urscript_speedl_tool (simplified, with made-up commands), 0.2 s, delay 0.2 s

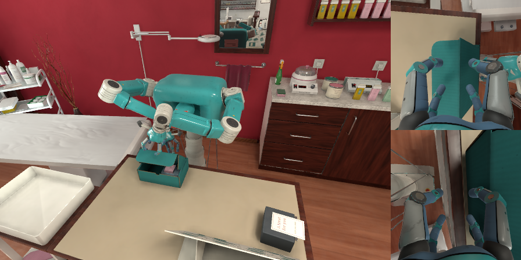R -171 753 900, 19 92 -34, -89 1 -46, 66, tips 0 -40 123, 40 0 123, 0 40 123, -39 0 123. L -223 589 750, -37 91 18, -46 -35 82, 66, tips 0 40 123, 40 0 124, 0 -40 123, -40 0 123. Base. Camera 817, -2 56 83, 100 4 0

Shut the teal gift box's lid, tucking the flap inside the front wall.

right: speedl(in_tool([0.000, 0.000, 0.000, 0.00, 0.00, 0.00]), a=5)
right: rq_move(121)
right: set_thumb([0.000, 0.000, 0.000])
right: set_index([0.000, 0.000, 0.000])
right: set_middle([0.000, 0.000, 0.000])
right: set_ring([0.000, 0.000, 0.000])
left: speedl(in_tool([0.002, -0.001, 0.002, 0.00, -0.02, 0.01]), a=5)
left: rq_move(122)
left: set_thumb([0.000, 0.000, 0.000])
left: set_index([0.000, 0.000, 0.000])
left: set_middle([0.000, 0.000, 0.000])
left: set_ring([0.000, 0.000, 0.000])
set_base([0.000, 0.000, 0.00])
